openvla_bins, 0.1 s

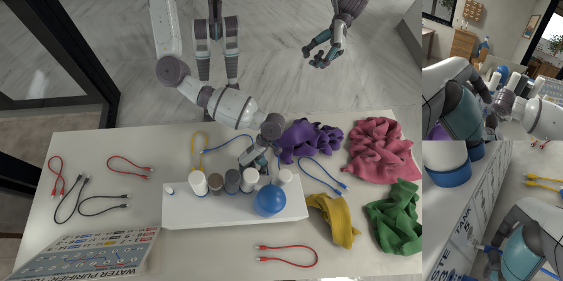R 190 152 959, 32 76 57, -94 21 26, 0, tips 25 44 133, 27 71 136, 9 56 79. L 345 -285 797, -74 52 42, -22 -78 58, 12, tips 24 -36 133, 26 -81 135, 9 -55 93. Base. Camera 970, -5 -43 -90

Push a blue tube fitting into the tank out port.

128 129 127 131 128 128 0 127 125 130 127 131 130 128 129 127 128 128 128 128 128 128 25 128 128 128 128 128 128 128 128 128 128 128 128
